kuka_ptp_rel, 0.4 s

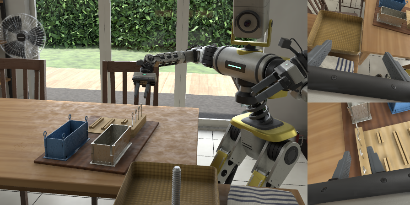R joints 105 119 -110 115 -56 58 -65, 320 -411 168, 52 56 -65, 73 -68 1, 35. L joints -13 68 63 123 -70 91 -13, 339 357 367, 63 -48 -62, -63 -77 -4, 110. Torso joints 359. Base. Camera 1099 1088 635, -47 -83 -29, -87 49 1

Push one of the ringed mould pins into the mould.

R: PTP_REL {A1 0.63, A2 5.35, A3 1.44, A4 -6.46, A5 2.60, A6 8.74, A7 -8.69}
L: PTP_REL {A1 0.07, A2 0.18, A3 0.04, A4 -0.11, A5 0.11, A6 0.03, A7 0.08}
SET_torso({t1 -1.1})
